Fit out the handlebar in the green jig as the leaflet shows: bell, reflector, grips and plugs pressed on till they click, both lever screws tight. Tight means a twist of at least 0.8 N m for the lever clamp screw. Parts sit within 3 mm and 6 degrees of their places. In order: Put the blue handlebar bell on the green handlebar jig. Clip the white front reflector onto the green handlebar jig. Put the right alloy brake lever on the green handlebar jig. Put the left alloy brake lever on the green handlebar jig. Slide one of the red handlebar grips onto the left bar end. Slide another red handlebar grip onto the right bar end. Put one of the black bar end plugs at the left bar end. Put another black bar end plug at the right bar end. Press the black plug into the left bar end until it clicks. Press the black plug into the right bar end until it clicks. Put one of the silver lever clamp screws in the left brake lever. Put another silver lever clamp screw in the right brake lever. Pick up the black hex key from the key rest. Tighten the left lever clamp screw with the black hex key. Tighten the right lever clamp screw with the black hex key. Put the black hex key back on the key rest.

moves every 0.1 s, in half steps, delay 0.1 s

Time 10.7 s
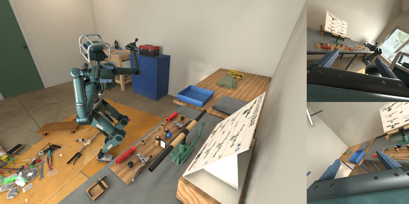C530 R432571469599506514510544411110e384638436 L450554587510507401406468488110e447624658

hold
B502499498
B507495493
B515490485
B523485478
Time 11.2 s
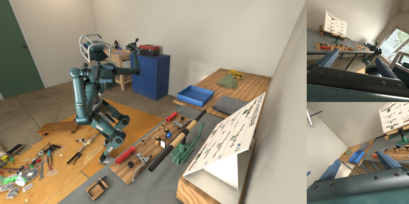C530 R432570467599506512508544410110e384638436 L452554585509507401406468489110e449624657

B530481471
B537476464
B542472458
B547469454
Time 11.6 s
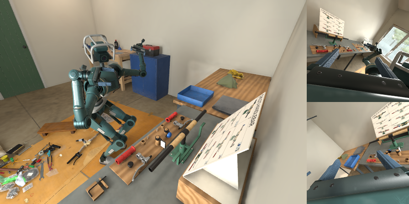C530 R436571452600506503500544410110e385638426 L466554568500507400405468498110e468624642

B551466449
B555463445
B558460442
B559459441
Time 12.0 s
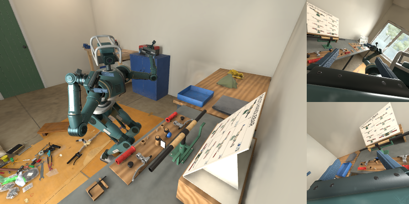C530 R440571427599506488486544411110e385638410 L487554537485507401406468512110e498624611

B559459440
B559459440
B558460442
B556461444
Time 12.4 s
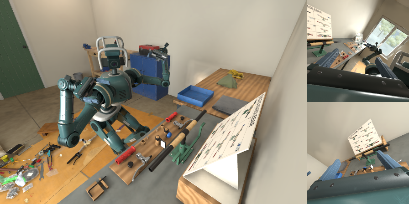C530 R438571398595506471471544415110e382638390 L504555498468507406410468529110e528624569

B553464447
B548468452
B544471457
B539474462
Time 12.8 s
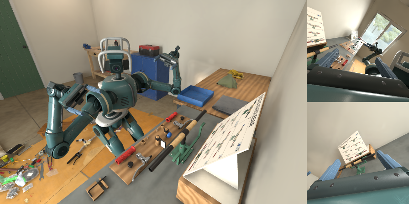C530 R433571373590506457459544420110e376638374 L513554462454507412415468542110e548624527

B532479469
B525484475
B518489482
B510494490
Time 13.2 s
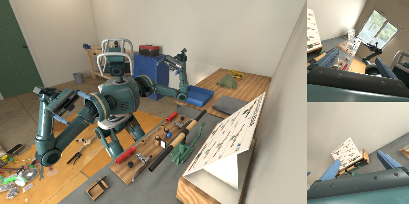C530 R429571359586506449452544424110e371638364 L516555440446507416419468549110e557624499

hold
hold
hold
hold
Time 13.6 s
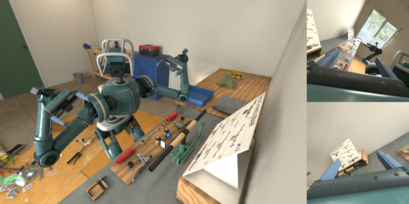C530 R428571357585506448451544425110e370638362 L516554438445507417420468550110e559624495

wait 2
R500498500 L500498500
R500492500e500492500 L500492500e500492500
R500482500e500482500 L500482500e500482500
R500470500e500470500 L500470500e500470500
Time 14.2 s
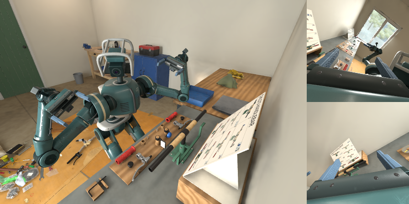C530 R428570357585506448451544425110e370637362 L516554438445507417420468550110e559623495

R500460500e500460500 L500460500e500460500
R500450500e497450499 L500450500e500450500
R500446500e495446498 L500446500e501446497
R500454500e497452499 L500454500e500454500
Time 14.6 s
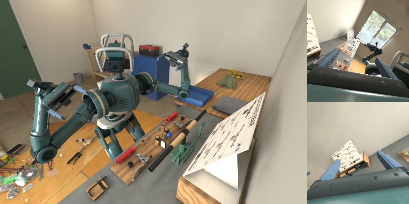C530 R428562357585506448451544425110e370629362 L516546438445507417420468550110e559615494

R500460500e500460500 L500460500e500460500
R500460500e500462500 L500460500e500460500
R500460500e500460500 L500460500e500460500
R500462500e502462499 L498462501e500464500
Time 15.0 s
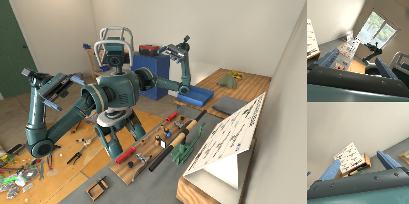C530 R428552357585506448451544425110e370619362 L517536438445507417420468550110e559605494

R500460500e500460500 L500460500e500460500
R500460500e500460500 L500460500e500460500
R500460500e500462500 L500462500e500462500
R500460500e500460500 L500460500e500460500
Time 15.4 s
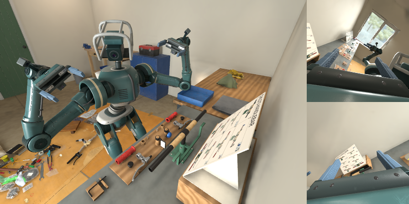C530 R428544357585506448451544425110e370611362 L516527438445507417420468550110e559597494

R500462500e500462500 L500460500e500460500
R500464500e500464500 L500464500e500464500
R500464500e503466501 L500466500e500466500
R500458500e500458500 L500458500e500458500
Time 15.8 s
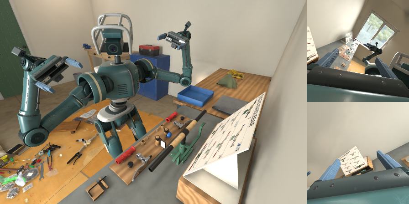C530 R428536357585506448451544425110e370603362 L516519438445507417420468550110e559589494

R500458500e500458500 L500458500e500458500
R500460500e500460500 L500458500e500458500
R500458500e500460500 L500458500e500458500
R500460500e503462501 L500460500e500460500
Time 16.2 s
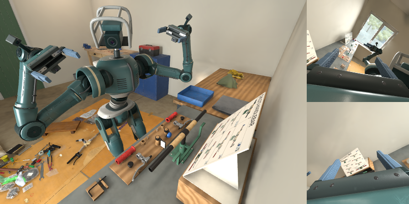C530 R428527357585506448451544425110e370594362 L516511438445507417420468550110e559580494

R500468500e505470502 L500468500e499468503
R500478500e505480502 L500478500e499478503
R500490500
hold
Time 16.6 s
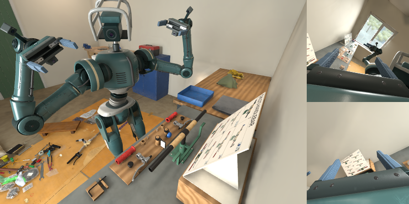C530 R428520357585506448451544425110e370587362 L516504438445507417420468550110e559573495

hold
hold
L500498500
R500500500500500500460 L500498500500500500460
R514506493506490500460 L497510503511502501460
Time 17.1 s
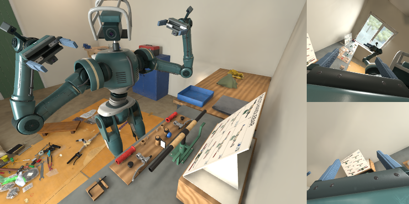C530 R428520357585506448451544425110e370587362 L516504438445507417420468550110e559573495

R533514486513478502460 L491524510525504500460
R554524477520464504460 L485540512542506498460
R566530471527454504460 L480552515552506497460
R573534466533448503463 L477564514559502494464
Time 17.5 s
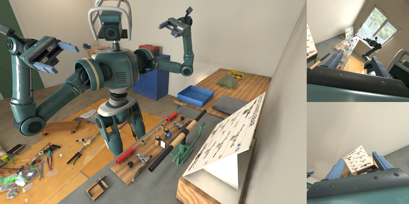C530 R434523355592511462462550422082e371589363 L515509439443521420421460546079e560570496

R579536464535448503500 L476572510561498492500
R582538461535454498500 L475582502560488490500
R587540457539458495500 L477590493557478487500
R590540460539466495500e506494492 L481596481550470485500e503464520
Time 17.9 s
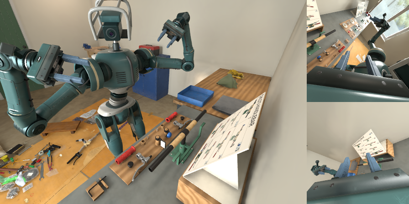C530 R451530347598517502489568428046e372590362 L510524441447556436417449523044e561561499

R595538467537474498500e516474480 L485600474543462485500
R597530488529482505500e518458473 L487602469538458487500
R596526509519486512500e524446466 L490600465532456489500
R588530533507490525500e529444467 L496600463530458490500
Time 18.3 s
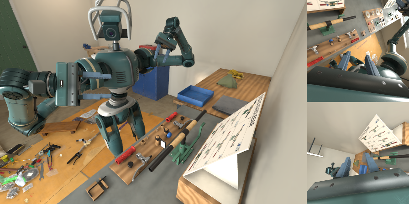C530 R471538341596513526503585447045e376584358 L506545436470580448412456485043e561556500

R577540556495494540500e541450467 L498602465529458492500
R560560564485498549500 L503606465528460497500
R540586560482498557500e528482482 L508608468529464498500e496508476
R516604547480498558500e543486483 L514606472528472501500e497506484
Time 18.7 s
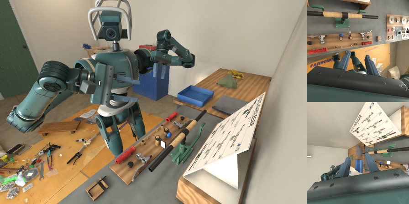C530 R487547350588537531484583446045e384575351 L506567429489591460420468450043e560556493

R498612537482498559500 L519608474530478502500e499520484
R484616527484498556500 L524610479531486504500
R473618520485496556500 L528608484531490504500
R465618521487494555500 L530608488532492506500
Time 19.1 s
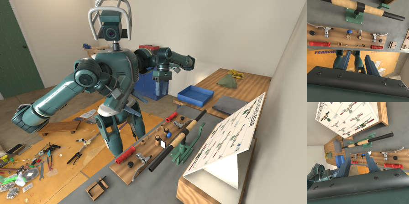C530 R488570358564573525454562437045e391573348 L509589423493598480430481431043e559561489

R460614518489492553500 L530606488532494506500
R458610514490492550500 L528604490529496505500
R458612514490494552500 L525606492525498504500
R458608514489494553500 L517608494516498503500
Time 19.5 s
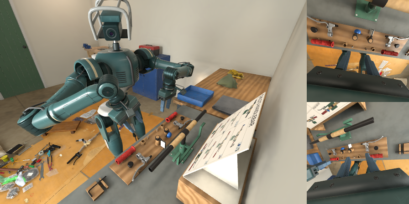C530 R480595362530593520438535430045e396576348 L515612421489599503434495425043e556570485

R458604514490492550500e534516499 L509606497509500501500
R466586512491494541500e527502497 L504588499
R473564507493496530500e522494497 L500566500500500500500
R484538503496498518500e516492497 L500540500
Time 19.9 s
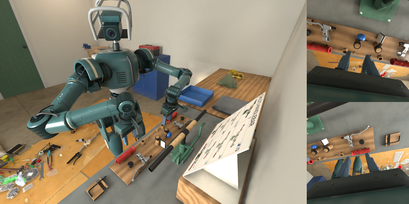C530 R472616365495599514434507425045e402579348 L518634420487598512434500425043e554580483

R494514502 L500516500
hold
hold
R500500500
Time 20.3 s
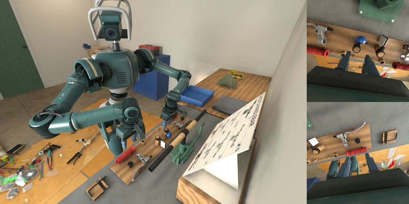C530 R470621365487598512434500425045e404578347 L518639420487598511434500425043e553582483

hold
L501502502
L501514508
L500528513500498500500
L500538513
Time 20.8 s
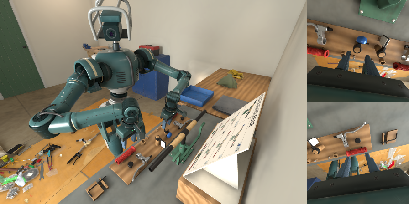C530 R470621365487599512434500425045e404578347 L518641421487599511434500425043e553583484

L500540506
L501534502
L498526501
hold
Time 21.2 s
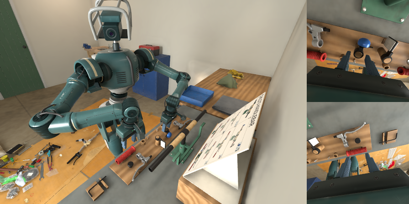C530 R470621365487599512434500425045e404578347 L518648422487599511435500424043e553586486

L500504500
L500500500500500500460
L500500500502500499460
L500500500502500499461
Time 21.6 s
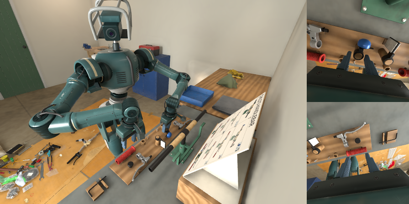C530 R470621365487599512434500425045e404578347 L518649422487599511435500424035e552587486

L500500500500500500500
hold
hold
R504502505 L500478500
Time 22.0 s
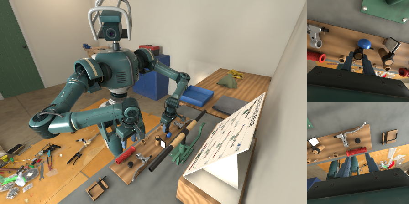C530 R470621365487599512434500425045e404578347 L518649422487598511435500424027e552587486

R510502511 L502454499
R517504518 L504438501497502499500
R520504521e523498498 L508438506493508498500
R524506526e531492498 L526450514482518491500
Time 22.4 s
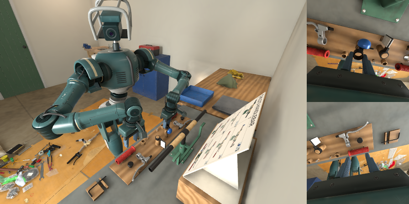C530 R473622368487598512434500425045e406579347 L519640422488599510434499425027e554584486

R528506531e534496499 L542466524472530486500
R531506536500498500500 L553480530463538483500
R531506536 L553490532460540482500
R531508536 L554494534460540482500
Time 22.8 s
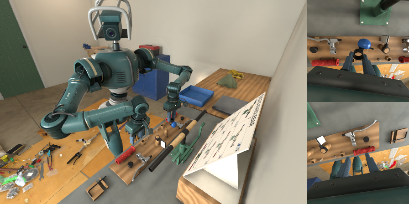C530 R479623375487598512435500424045e413578347 L527633427498599490419492443027e558578499

R531508536 L554492534462540481500
R531508536 L553490532462540481500
R531508536 L552490533460542482500
R531508536 L552490535460542482500
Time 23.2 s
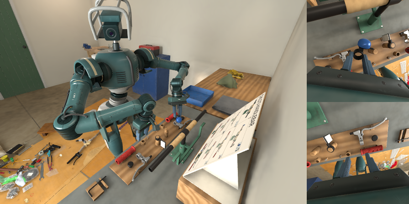C530 R486625382487598511435500424045e422581349 L539631434503592461404491472027e558576524

R531506536e543496508 L550490536460540482500
R531506534e542486506 L545490533463540483500
R530506532e539490508 L543490532463540483500
R527506529 L539490527467534484500
